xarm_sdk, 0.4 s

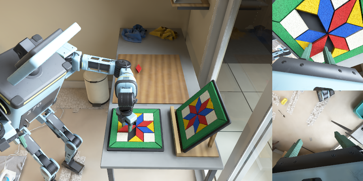R 332 -317 251, 0 0 -100, 20 98 0, 110. L 550 158 41, 0 0 -100, 96 -27 0, 39. Base. Camera 977 -474 988, -38 64 -67, 86 51 0
right.set_servo_cartesian([332.0, -317.2, 251.0, 179.8, -0.1, 168.5])
right.set_gripper_position(850)
left.set_servo_cartesian([550.3, 158.3, 40.6, -179.9, -0.2, 74.5])
left.set_gripper_position(300)
base.move(0.0, 0.0, 0.0)

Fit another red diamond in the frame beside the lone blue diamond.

left.set_servo_cartesian([548.3, 156.5, 32.7, -179.9, -0.2, 74.5])
left.set_gripper_position(257)
base.move(0.1, 0.2, 0.0)
